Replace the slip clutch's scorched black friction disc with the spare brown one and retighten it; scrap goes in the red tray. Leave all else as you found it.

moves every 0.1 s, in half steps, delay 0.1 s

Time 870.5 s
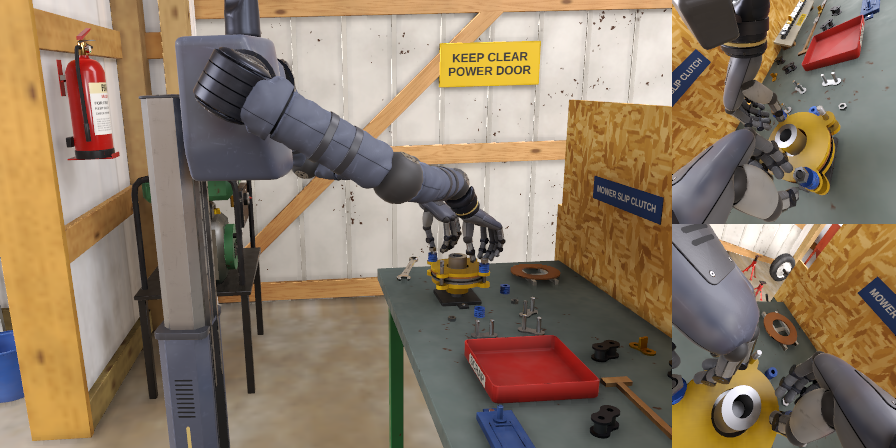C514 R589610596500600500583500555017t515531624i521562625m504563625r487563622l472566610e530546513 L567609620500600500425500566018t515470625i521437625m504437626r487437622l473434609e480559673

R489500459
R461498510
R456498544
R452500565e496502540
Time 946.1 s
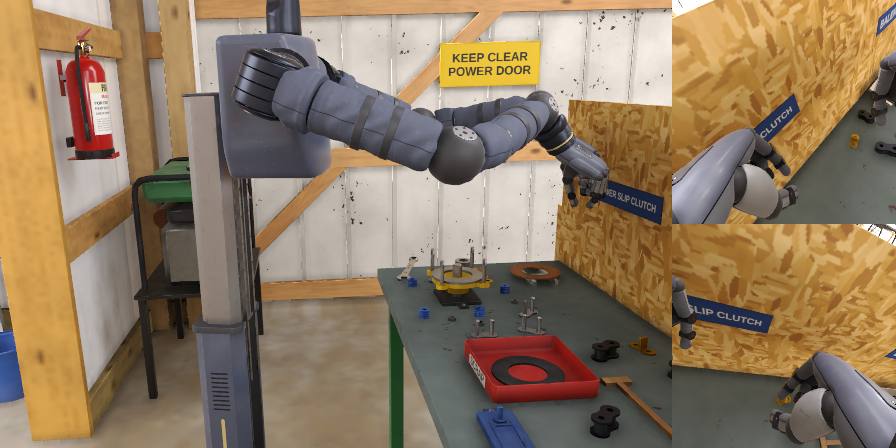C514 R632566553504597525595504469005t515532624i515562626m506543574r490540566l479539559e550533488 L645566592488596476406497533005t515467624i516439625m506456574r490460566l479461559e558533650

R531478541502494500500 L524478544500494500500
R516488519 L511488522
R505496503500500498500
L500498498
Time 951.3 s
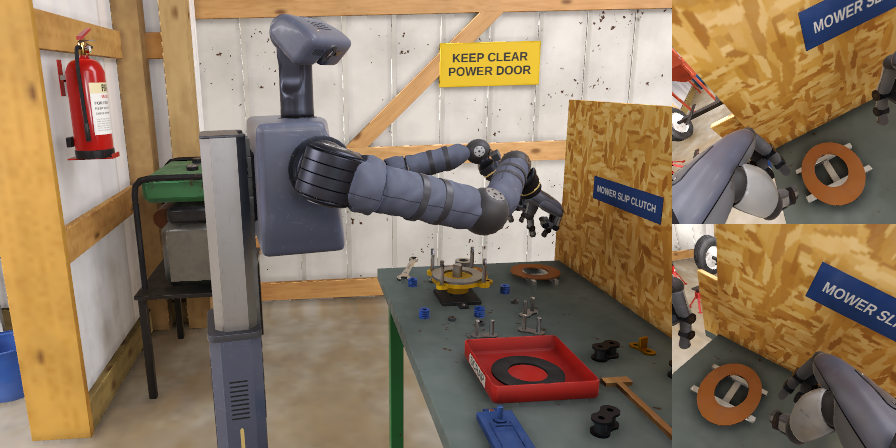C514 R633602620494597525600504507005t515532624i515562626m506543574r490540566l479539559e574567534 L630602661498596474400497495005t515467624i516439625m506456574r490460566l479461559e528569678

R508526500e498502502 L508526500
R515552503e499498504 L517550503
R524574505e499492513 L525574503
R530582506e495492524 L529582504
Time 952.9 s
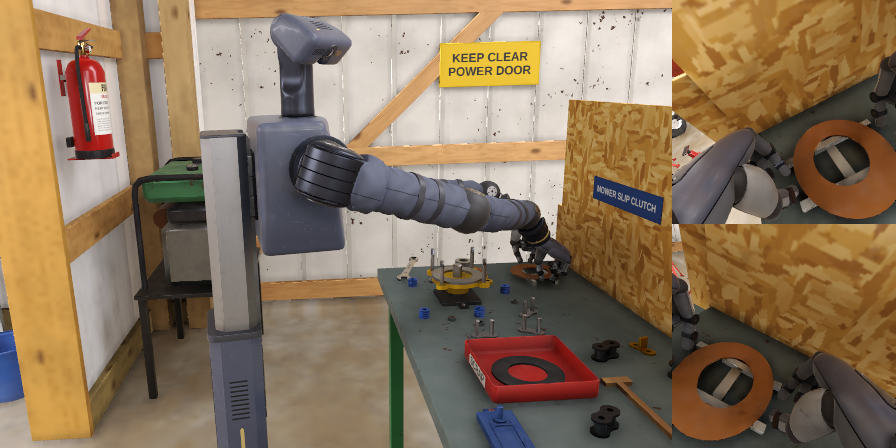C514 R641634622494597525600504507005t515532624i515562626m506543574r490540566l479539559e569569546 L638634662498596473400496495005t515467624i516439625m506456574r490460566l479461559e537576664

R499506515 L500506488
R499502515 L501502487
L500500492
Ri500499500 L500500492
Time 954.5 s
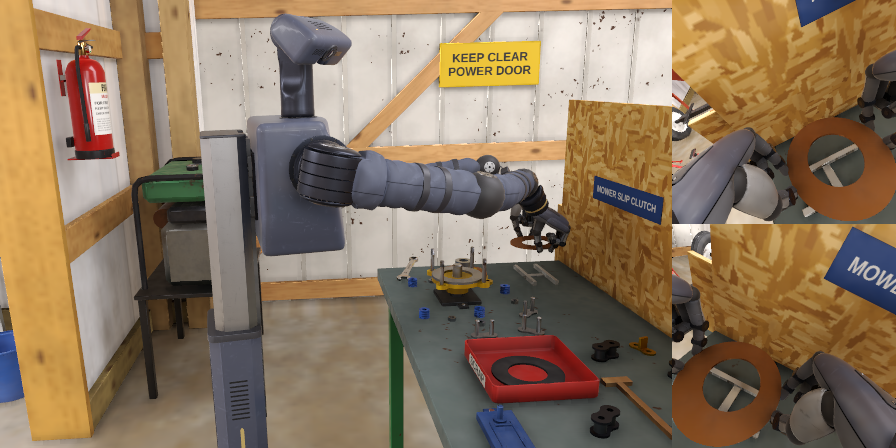C514 R638611623495597525600504506006t514531624i515561625m506544575r490540566l479539559e574560541 L636611659499597474400497494006t514468625i515438625m506456574r490460566l479461559e533572671

R426460460i500499500 L430460449t503499500e447504548
R414482451t504501500 L416484440
R409492447 L412494439
R408498450 L412498439
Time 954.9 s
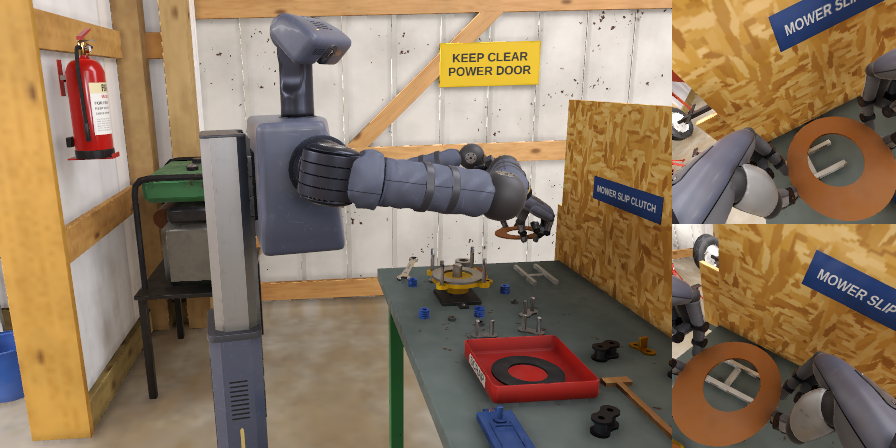C514 R623604614495597525600503506006t514532625i515561625m506544575r490540566l479539559e579557524 L621604649499597474400497494006t514468625i515438625m506456574r490460566l479461559e523573681

R410498449t504502500e503506434 L414498438
R410498449e501500436 L412498439
R410498449 L411498437t503500499
R409498447 L411498437
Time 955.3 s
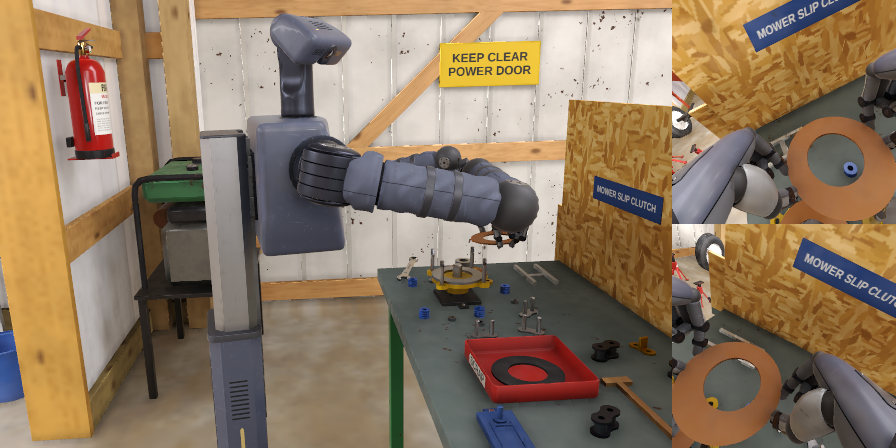C514 R604603602495597525600503506005t515532625i515561626m506544575r490540566l479539559e580559508 L602604638499597474400497494006t514468625i515438625m506456574r490460566l479461559e511576687

R409498447 L412500439t504500499i500501500
R412498449e494504460 L414500438
R417500454e495502466 L416500442t502500500i500502500
R435506464 L435508454t501500500m500500499r500500499
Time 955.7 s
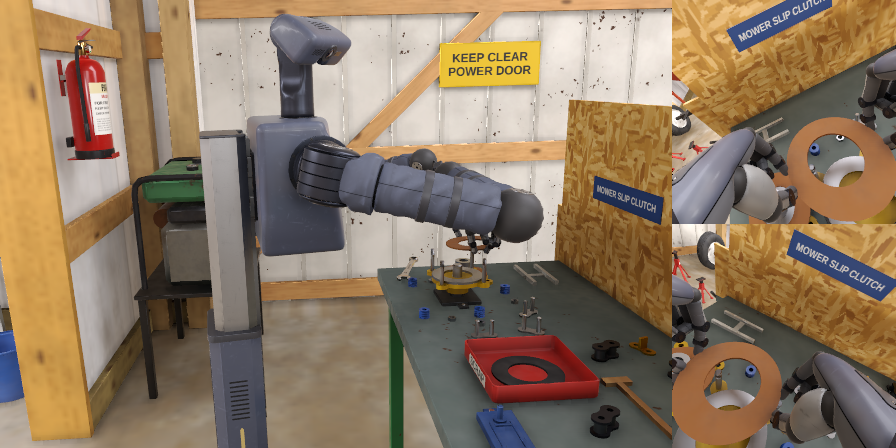C514 R586603590495597525600504507005t515532625i515562626m506544575r490540566l479539559e579561498 L583603626499597474400497494006t515468624i515438626m506456574r490460566l479461559e503577691

R457512478 L459514468l500500499
R478510492t505501499 L480510482m500500498
L494504489r500500499
hold
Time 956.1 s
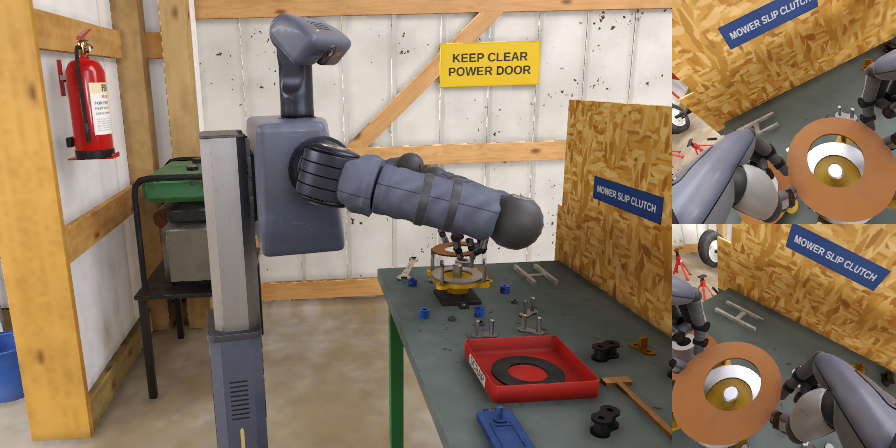C514 R578605586494597525600504507006t515532625i515562626m506544575r490540566l479539559e577562494 L576605621499597474400497494006t514468624i515438626m506456573r490460565l479461559e500579691

Rt505502500
R496498503
R497506505503500505500 L499506494499502506500
R497516507504500511500 L499514496500502512500
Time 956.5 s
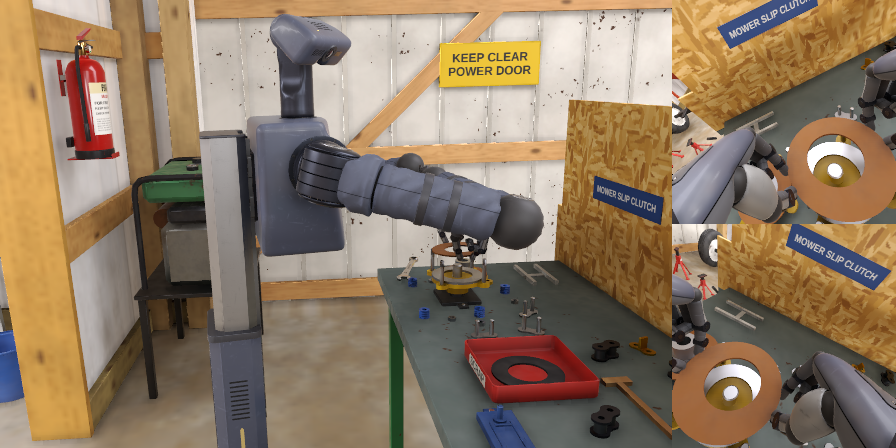C514 R578606586494597525600505507006t515532624i515562626m506544575r490540566l479539559e577562494 L576606621498597474400496494006t514468624i515438626m506456572r490460565l479461559e500579691

R499526506 L499524494e507500496
R499532504 L498532492
R496538503 L496540493
R496544503 L496544493
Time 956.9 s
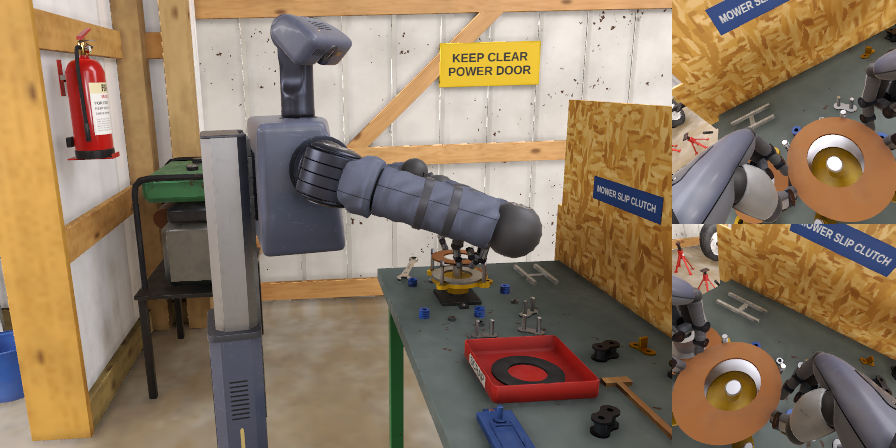C514 R578611586489596526599509507006t515532624i515562626m506544575r490540566l479539559e576566493 L576611621493597475401491494006t514468624i515438626m506456572r490460565l479461559e500579691

R498538502i500498499 L498538492
R499530504e496510503 L500530492
R499522504 L498524492
R497516505 L498518492
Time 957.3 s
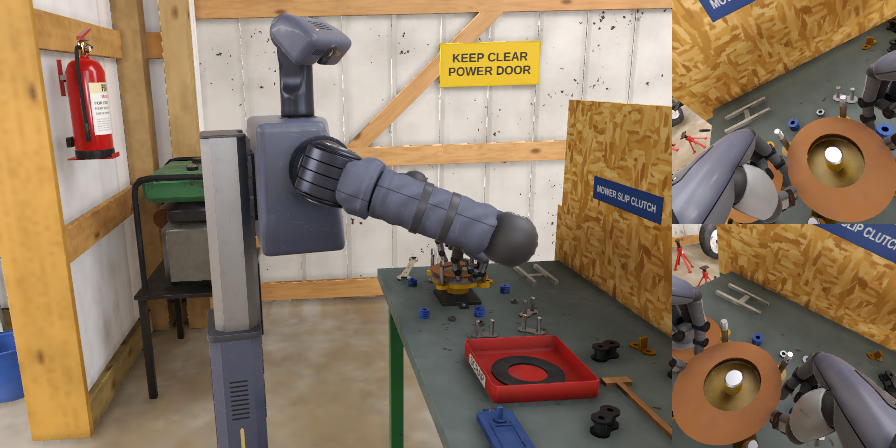C514 R578620586489596526599509507005t515532624i515561625m506544575r490540566l479539559e575570493 L576619621493597475401491494006t514468624i515438626m506456572r490460565l479461559e498582690

R496508503 L498510492
Ri500499500
Rt505503500
hold
Rt505499500i500502500 L497502495t501499500
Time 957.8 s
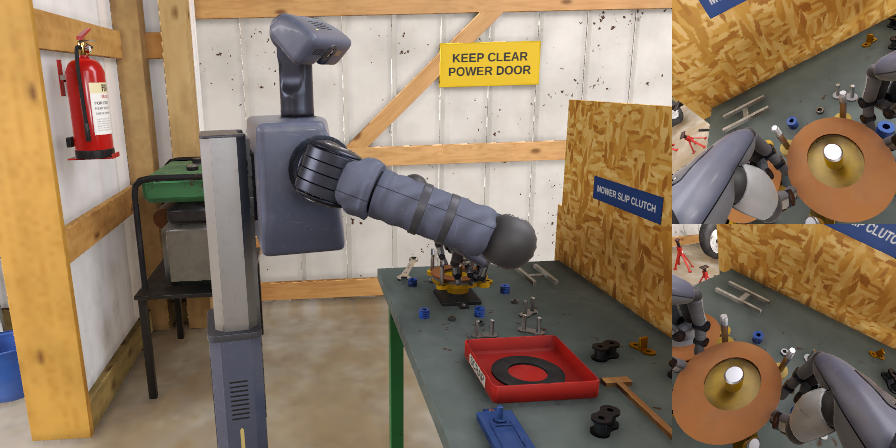C514 R578621586489596526599509507005t515532625i515561625m506544575r490540566l479539559e574571492 L576621621493597475401492494006t514468624i515438626m506456572r490460565l479461558e498583689

R499498496i500503500 L496500501t501500500i500501499
R500496490t505498500 L498498509t501502501i500499500m500500501r500500501l500500501
R500484488i500503500 L498486511t501503501i500497500m500500502
R500470490t501499500i500501500 L500470508
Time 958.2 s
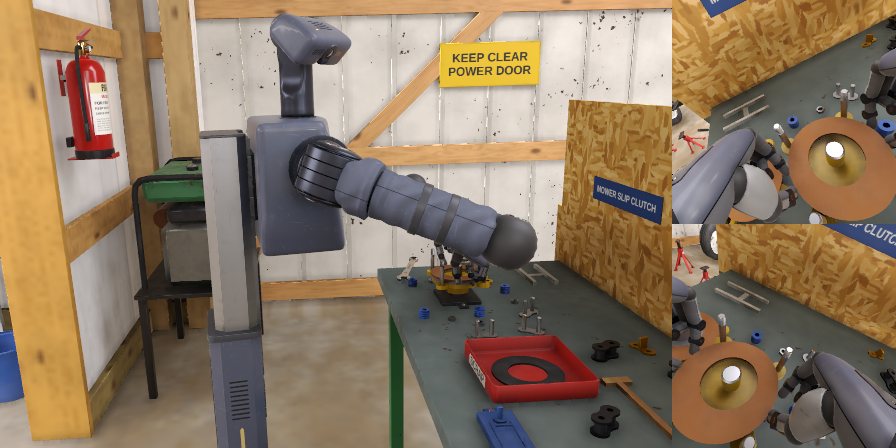C514 R578621585489596527599509507008t519530625i515564625m506544575r490540566l479539559e574571491 L575621623493596474401491495007t515469624i515438626m506456573r490460565l479461559e497582690

R499466494t497499500 L499466504
R499470496t496499500 L499470504
R500482498t496499500 L500480502
hold
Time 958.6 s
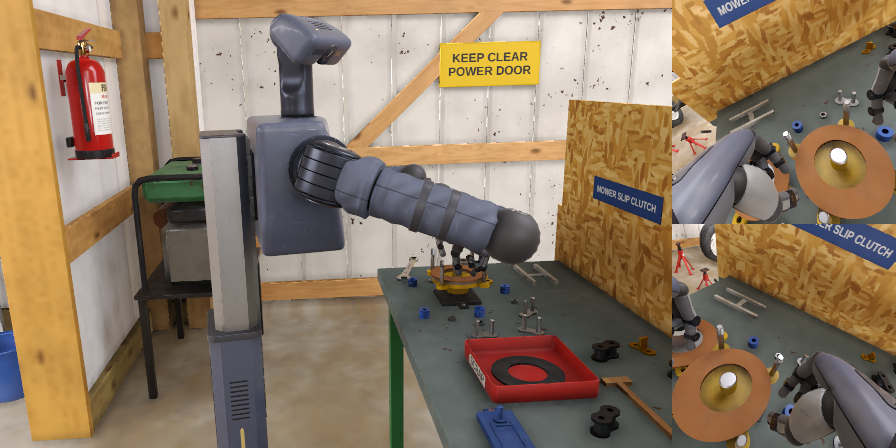C514 R578615584490596527599509507009t517530625i516565625m506544575r490540566l479539559e575568490 L575615624493596474400492495010t515471625i515436626m506456574r490460566l479461559e497579691

hold
hold
R500482500 L500484500
R500462500e509474502 L500464500
R500446500 L500448500
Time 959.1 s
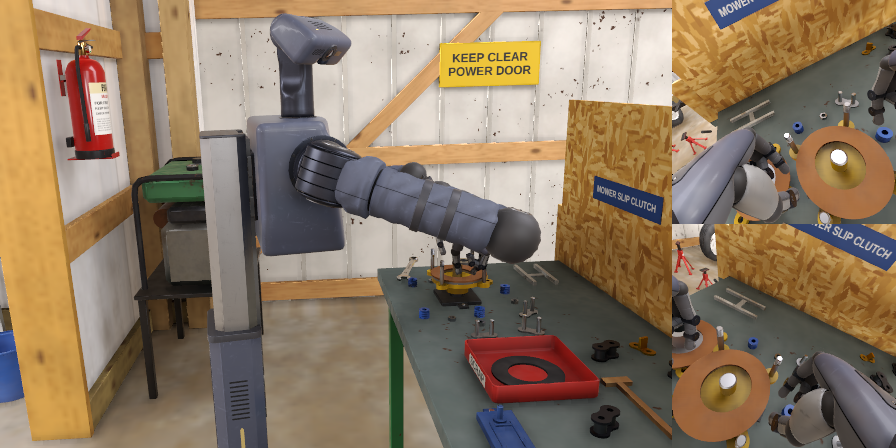C514 R578614584489596527599509507010t515529625i516565625m506544575r490540566l479539559e575567490 L575613624493596474401491495010t515471625i515436626m506456574r490460566l479461559e498579692

R500442500 L498442500
R500448500 L500450500
R500460500 L500462500
R500478500 L500480500
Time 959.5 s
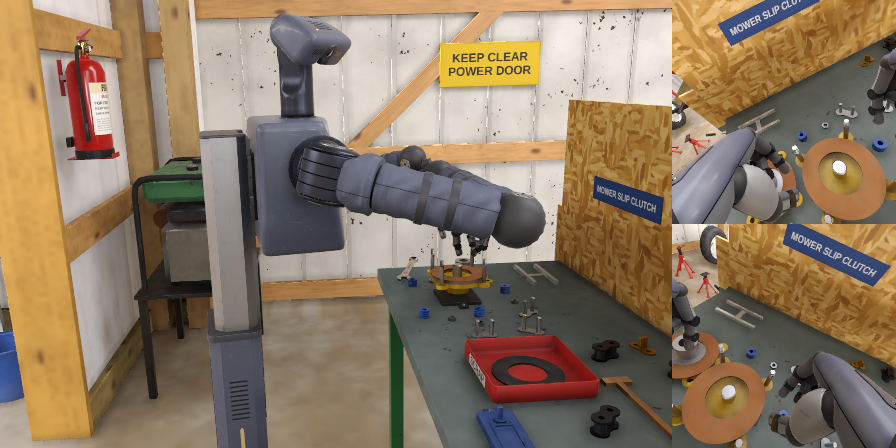C514 R578601584490596527599509507010t515529625i516564625m506544575r490540566l479539559e577560491 L575601624493596474400492495010t515471625i515436626m506456574r490460566l479461559e501575692

L500494500
hold
hold
Lt500501500i500498500
Lt500510502i500488502m499500509
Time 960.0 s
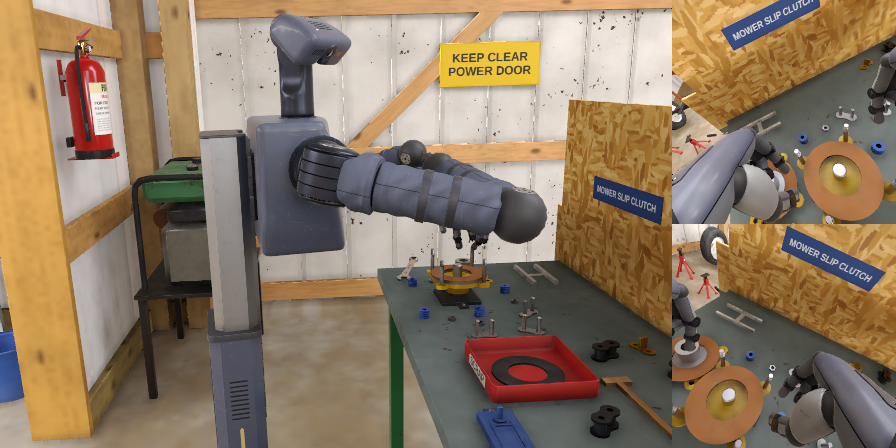C514 R578598584489596527599509507010t515529625i516564625m506544575r490540566l479539559e577559491 L575599624493596474401491495010t515471625i515436626m506456574r490460566l479461559e502574692

Lt500524502i502474502m498486535
Lt500535499i505468500m498459547
Lt500530497i506473497m500446539
Lt500520496i507483496m502456516
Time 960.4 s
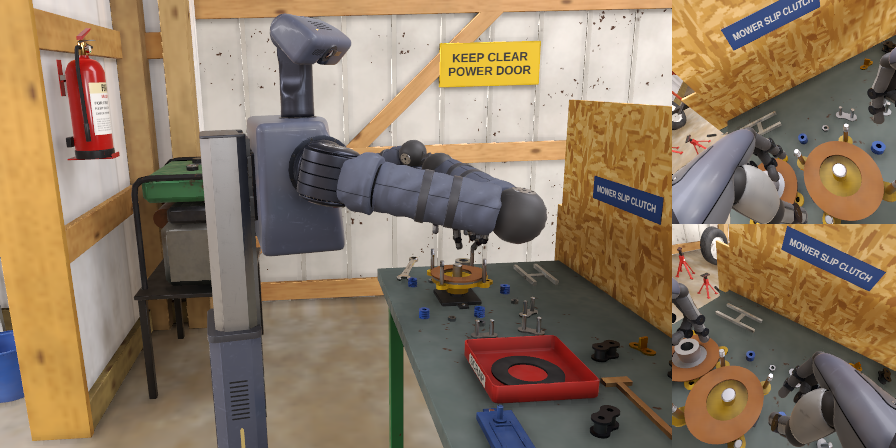C514 R578598584489596527599509507010t515529625i516564625m506544575r490540566l479539559e577559491 L575599624493596474401491495050t515492627i517411628m505444609r490460566l479461559e502574692

Li504492498m502473503
Lm501487499
Lm500493500
Lt500501500
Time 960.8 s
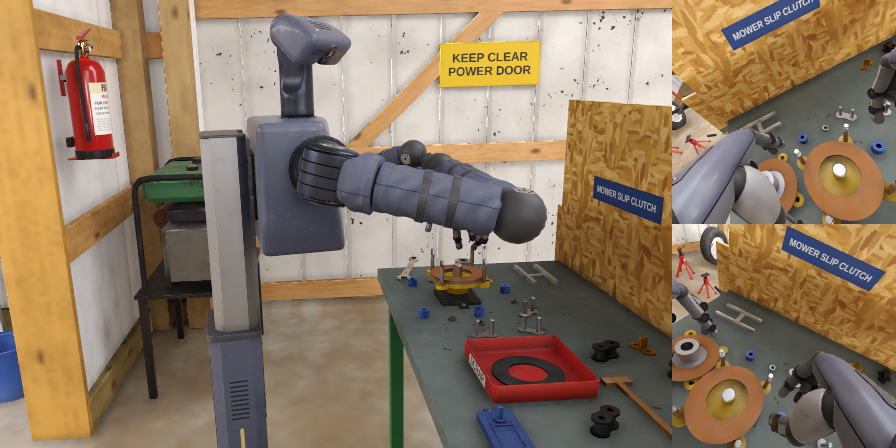C514 R578598584489596527599509507010t515529625i516564625m506544575r490540566l479539559e577559491 L575599624493596474401491495096t515511623i523395625m506396626r490460566l479461559e502574692

Lt500496501i500503501m500502500
R504500491500498500500 L504498509504496501500t500484502i500512501m500511500
R508500478500496500500 L509498525508490500500t500483502i500514501m500512500
R511500467500496498500 L515500542510482500500t500486501i500511500m500512500
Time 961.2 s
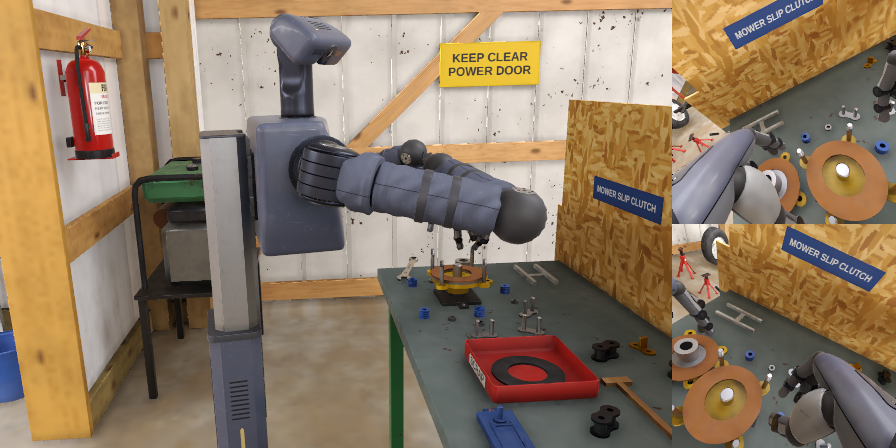C514 R578598582489596526599509508010t515529625i516564625m506544575r490540566l479539559e577559490 L576598625493597476401491492086t515503624i523403626m506400625r490460566l479461559e502574692

R513500463499496496500e488488453 L518500556514476499500t500491500i500510500m500512500
R514500458499496496500 L521498563518474498500t500497500i500504500m500506500
R515498454499494496500 L524498565518474498500t500497500i500504500m500505500
R515500454500494498500 L523500563518474498500t500499500i500499500m500501500
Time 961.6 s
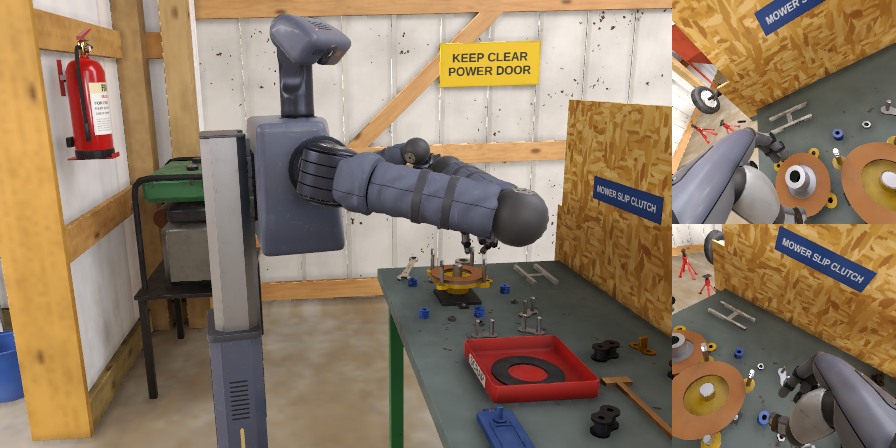C514 R581598575491596526599507510010t515529625i516564625m506544575r490540566l479539559e574557480 L580598636497599485403493477064t515492625i523413626m506412625r490460566l479461559e502572693

R516500458500494498500 L523500561518476498500m501500500l500500499
R513500465499496496500 L519500551514480499500i500502500m500502500l501500500
R510500471499496496500 L512500540510484500500t500501500i500501500m500501500
R507500482 L507500523508490498500r500500499l500499500
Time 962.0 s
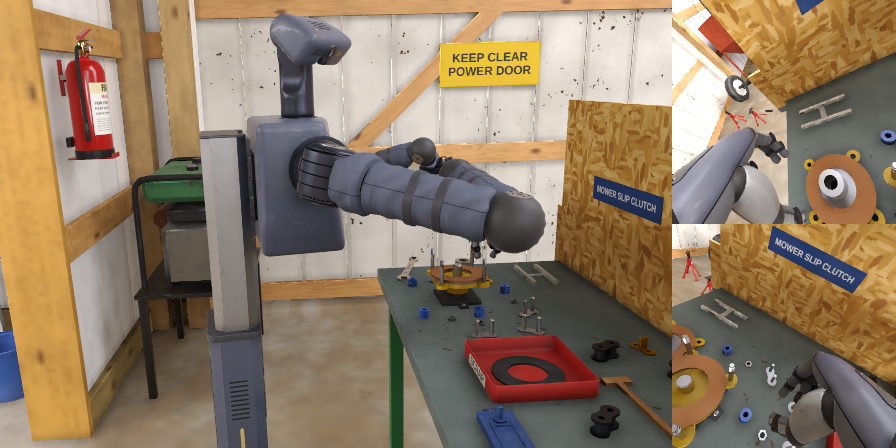C514 R584598566492596525599505515010t515529625i516564625m506544575r490540566l479539559e569556469 L585598650500600496409498459063t515491625i523413626m507413625r490460566l479461559e503571693

Lt500502500i500499500r500500501l500500501
Lt500500499m500501500r500499500l500500499
Lr500500499
L500500500t500499500
Lt500499500i500499500r500500501l500500501 B497500493
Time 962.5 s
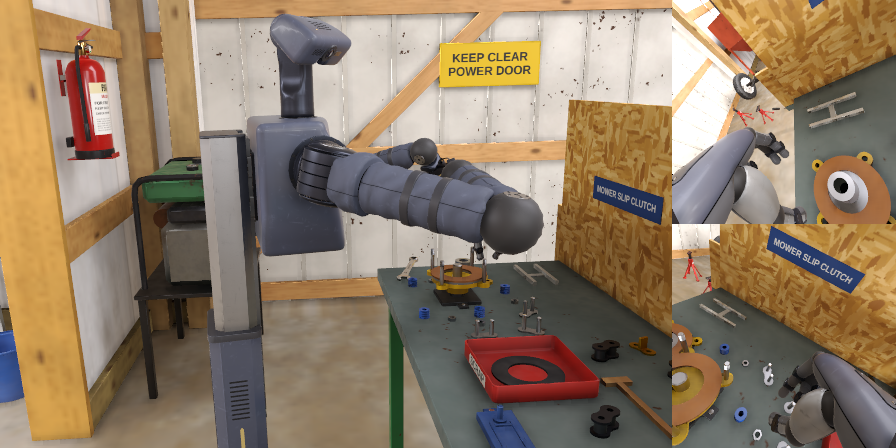C514 R585598564492597525599504516010t515529625i516564625m506544575r490540566l479539559e567556466 L586599653500600500411500455062t515492624i523414626m506415625r490460565l479461559e504571693

Li500502500 B492500479
R497498496 B487500467
L497496495 B487500468
Le502492502 B492500481
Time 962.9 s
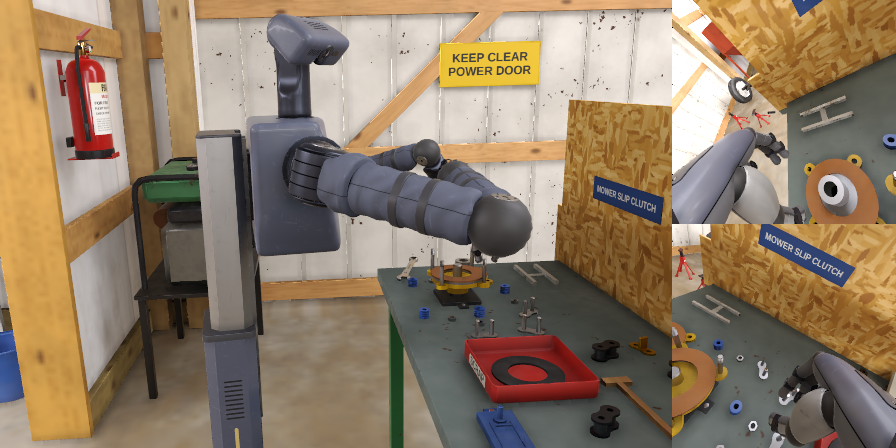C514 R582598557493597525599504510010t515529625i516564625m506544575r490540566l479539559e559556461 L588599647500600500408500460061t515491624i523415626m506415625r490460566l479461560e507571691

R501500504 L500500502
hold
hold
hold
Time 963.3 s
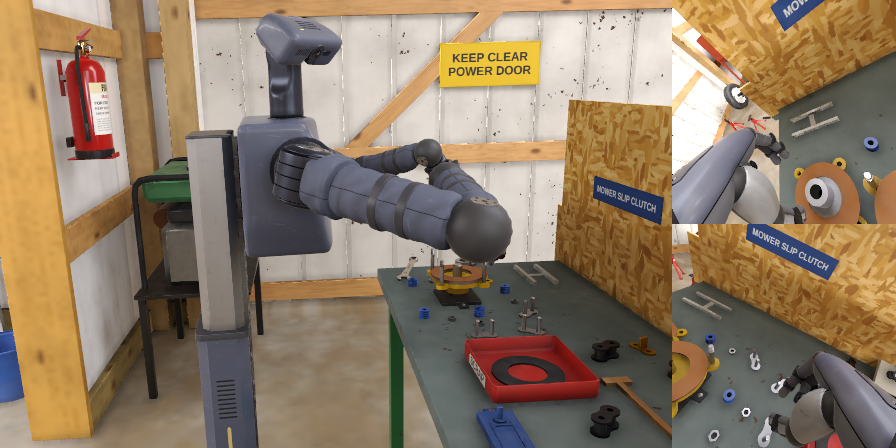C514 R580598553495597525600504507010t515529625i516564625m506544575r490540566l479539559e554556457 L588598641500600500407500463060t515491624i523415626m506415625r490460566l479461560e510570689

hold
hold
hold
hold
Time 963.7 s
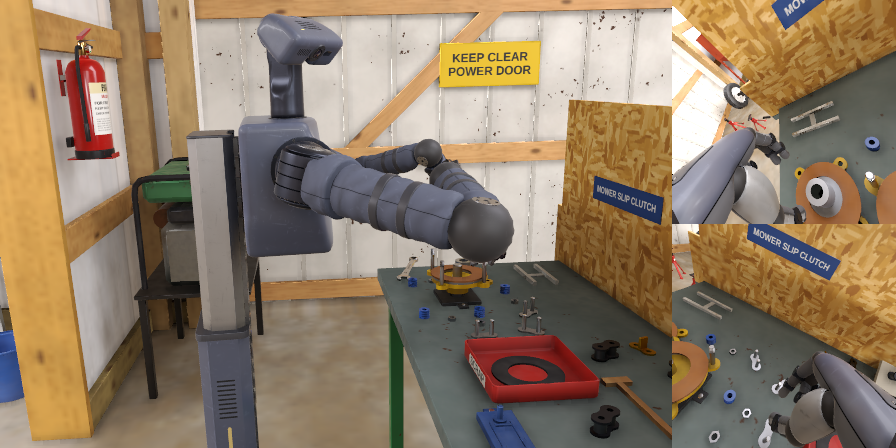C514 R579598553495597525600504507010t515529625i516564625m506544575r490540566l479539559e554556458 L588598641500600500407500463060t515491624i523415626m506415625r490460566l479461560e510570689

L502522502
L500546500
L500566498
L502574500
